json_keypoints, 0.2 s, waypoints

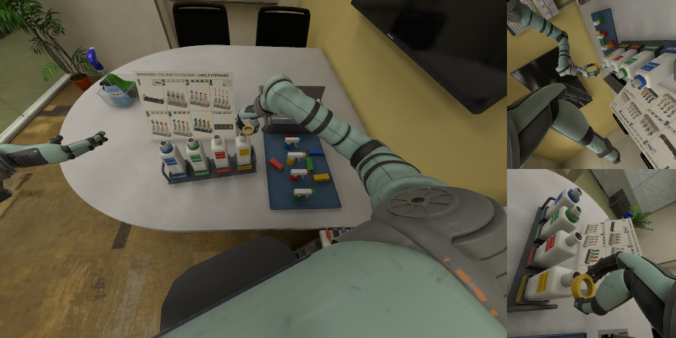R 513 -206 223, 11 -13 -98, 77 64 0, 35, tips 12 16 104, 20 64 105, 6 63 105. L 516 224 341, 87 -35 -34, 37 93 0, 81, tips 13 10 103, 18 -89 104, 3 -90 105. Base. Head -24 53. Camera 103 -29 650, 49 -24 -84, -40 -92 3
{"right": {"points": [499.6, -190.1, 340.8, 492.1, -224.0, 222.7, 534.4, -188.5, 222.7], "thumb": [12.4, 16.1, 104.1], "index": [19.8, 64.2, 105.3], "middle": [5.6, 63.4, 105.2]}, "left": {"points": [411.5, 265.8, 382.1, 534.8, 270.9, 340.9, 497.7, 177.4, 341.1], "thumb": [12.8, 10.4, 103.3], "index": [17.8, -89.0, 104.3], "middle": [3.4, -89.5, 105.2]}, "base": [0.0, 0.0, 0.000], "head": [-0.414, 0.918]}

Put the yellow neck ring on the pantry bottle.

{"right": {"points": [503.8, -171.3, 338.3, 502.0, -199.8, 220.1, 532.7, -173.9, 220.1], "thumb": [13.9, 27.1, 102.4], "index": [19.2, 58.0, 104.5], "middle": [5.5, 58.1, 104.0]}, "left": {"points": [411.8, 266.3, 381.8, 535.2, 271.3, 340.8, 498.0, 177.8, 341.0], "thumb": [12.7, 10.3, 103.3]}, "base": [0.1, -0.1, 0.000]}
